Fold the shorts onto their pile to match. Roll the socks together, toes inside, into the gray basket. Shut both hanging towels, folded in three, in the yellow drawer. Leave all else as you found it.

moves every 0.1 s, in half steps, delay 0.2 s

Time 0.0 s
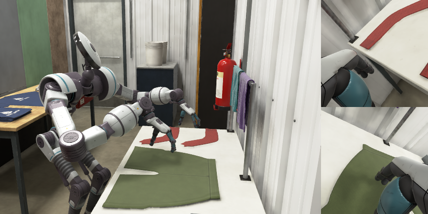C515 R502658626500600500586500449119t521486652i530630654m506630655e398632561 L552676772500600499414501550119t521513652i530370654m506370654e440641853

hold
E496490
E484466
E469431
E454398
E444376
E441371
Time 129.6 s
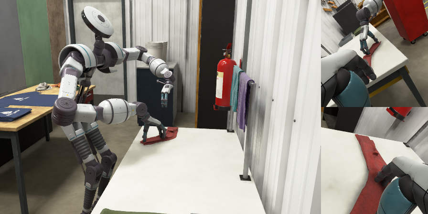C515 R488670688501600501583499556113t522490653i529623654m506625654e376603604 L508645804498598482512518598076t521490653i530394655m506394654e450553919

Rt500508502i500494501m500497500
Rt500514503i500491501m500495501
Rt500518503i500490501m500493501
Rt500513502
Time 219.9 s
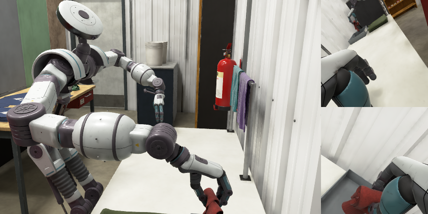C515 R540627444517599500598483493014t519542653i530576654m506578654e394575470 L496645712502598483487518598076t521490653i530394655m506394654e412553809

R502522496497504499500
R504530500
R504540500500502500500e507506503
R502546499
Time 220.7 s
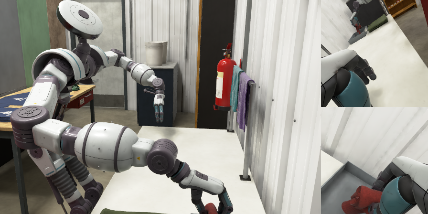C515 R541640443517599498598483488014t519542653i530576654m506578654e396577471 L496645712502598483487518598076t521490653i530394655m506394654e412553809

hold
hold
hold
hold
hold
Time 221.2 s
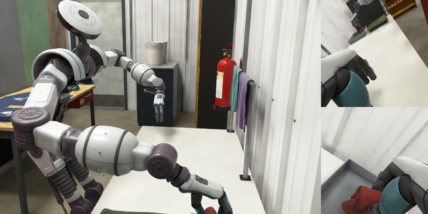C515 R541643443517598498598483488014t519542653i530576654m506578654e396579471 L496645712502598483487518598076t521490653i530394655m506394654e412553809

hold
hold
R504510500
R511520498501500497500
R515528497500500496500
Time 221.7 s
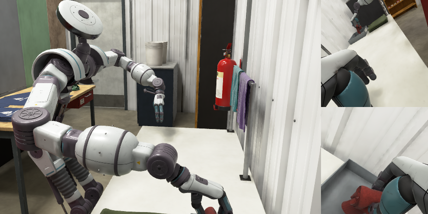C515 R541643443517598498598483488014t519542653i530576654m506578654e396579471 L496645712502598483487518598076t521490653i530394655m506394654e412553809

R517526496
R518526498500500496500
R519526500498500494500
R519526497497500492500
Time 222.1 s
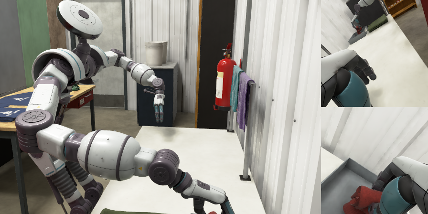C515 R544647442519598498597481488014t519542653i530576654m506578654e399582472 L496645712502598483487518598076t521490653i530394655m506394654e412553809

R522524498497500492500
R526524495499502491500
R527524494499502491500
R528526496499500491500
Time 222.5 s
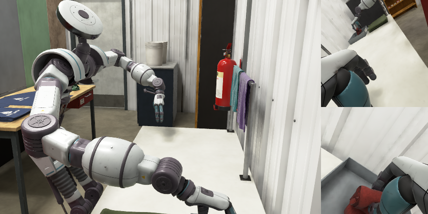C515 R548652442524597497596476489014t519542652i530576654m506578654e402586474 L496645712502598483487518598076t521490653i530394655m506394654e412553809

R528524496499500491500
R528524496498500489500
R528524496497502488500
R527522497499502487500
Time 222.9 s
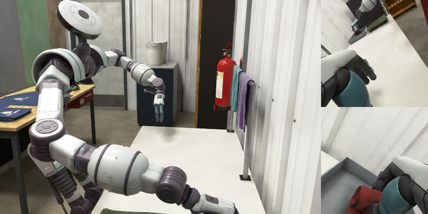C515 R554657441529596497595471488014t519542652i530576654m506578654e407592477 L496645712502598483487518598076t521490653i530394655m506394654e412553809

R524520497499500487500
R521520496497500488500
R518522498497500488500m500495499
R515520498498500489500
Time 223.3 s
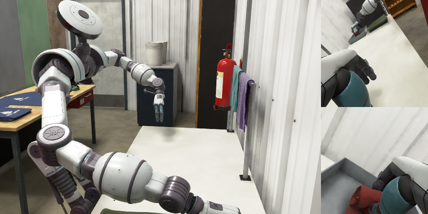C515 R560661440537593496592463488014t519542652i530576654m506578654e411598481 L496645712502598483487518598076t521490653i530394655m506394654e412553809

R512520500499500491500
R506514498498502494500
hold
hold
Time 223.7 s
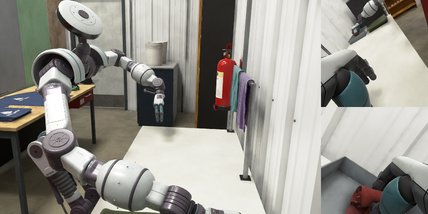C515 R563665440544590495589456489014t519543652i530576654m506578655e414604485 L496645712502598483487518598076t521490653i530394655m506394654e412553809

R500502500
hold
Rt503511497i500492498
R502500499t503504499i500496499m500497499
R500498500t502496501i500501500m500501500e501496497
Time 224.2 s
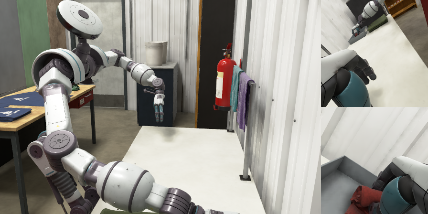C515 R564666440545589494588455489014t519543652i530576654m506578655e414605485 L496645712502598483487518598076t521490653i530394655m506394654e412553809

R500498500t502492501i500504500m500503500e500496496
R499498498t501495500i500502499m500501499e498496497
R500498500502498499500t501493500i500505499m499504499
Rt501497500i499502500m499501499
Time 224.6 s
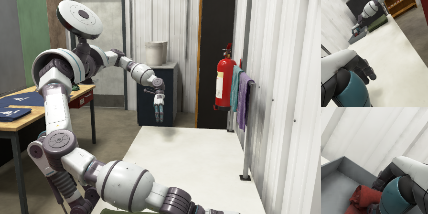C515 R563665440545589494589455489023t521537653i530580655m506580655e413604485 L496645712502598483487518598076t521490653i530394655m506394654e412553809

R500498500t501494500i499505500m500505500
Rt500495500i500503500m500503500
R499496498t500491500i500505500m500506500
R500496500t500495500i500502500m500502500
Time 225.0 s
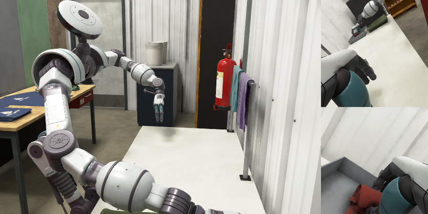C515 R563665440545589495588455489033t522531653i529584654m506584654e413605485 L496645712502598483487518598076t521490653i530394655m506394654e412553809

Rt500493500i500504500m500505500
R500496500t500496500
Rt500496500i500506500m500506500
R499496498t500499500i500503500m500503500
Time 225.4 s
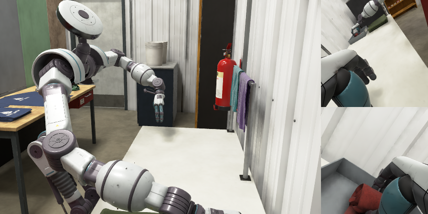C515 R563664440545589495588454489045t522524653i530589654m505589654e413604485 L496645712502598483487518598076t521490653i530394655m506394654e412553809

Rt500497500i500505500m500505500
R500496500500500504500t500498500i500503500m500503500
R503498501502500511500t500495500i500506500m500505500
R503496498502500518500t500493500i500508500m500507500
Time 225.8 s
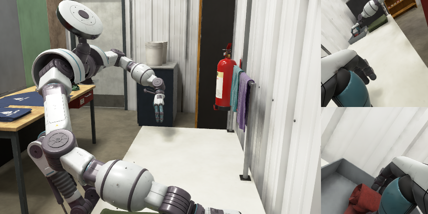C515 R563664439545589495588455489054t522521653i530595654m505595654e413604484 L496645712502598483487518598076t521490653i530394655m506394654e412553809

R502500496502500522500t500493500m500507500
R501498494503500527500
R502500496502500529500
R504498495504500533500
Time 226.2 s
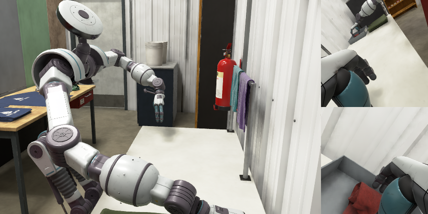C515 R563664439534594496593466489068t521514653i530602654m505603654e417599484 L496645712502598483488518598076t521490653i530394655m506394654e412553809

R505500497505502534500e570462520
R505500497504504536500
R506500498504504536500
R505504497504504533500
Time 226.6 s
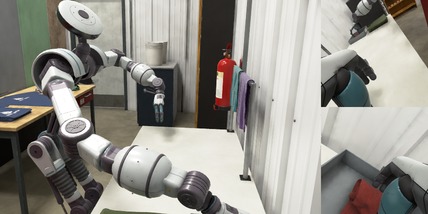C515 R563664438515599499598485488070t521513653i530603654m505603654e428593486 L496645712502598483488518598076t521490653i530394655m506394654e412553809

R505504497504504528500
R505504497501504523500
R504504500500504519500
R503502501500502512500
